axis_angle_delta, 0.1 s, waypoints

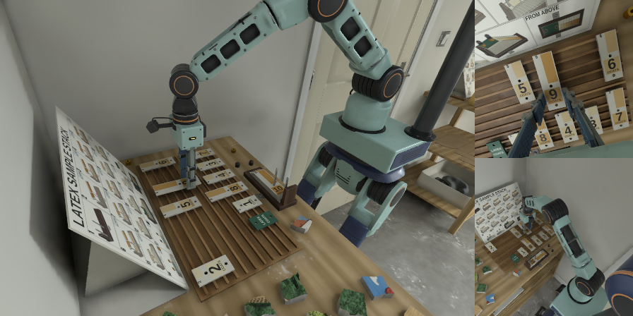R 601 -126 53, 0 0 -100, -6 -100 0, 41. Base. Camera 832 460 533, -47 -69 -55, -85 52 7

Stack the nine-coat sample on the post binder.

position: -1.7 1.2 2.1; rotation: 0.00 0.00 -1.00 8.5; gripper: 3.2
base: 0.0 0.1 0.0
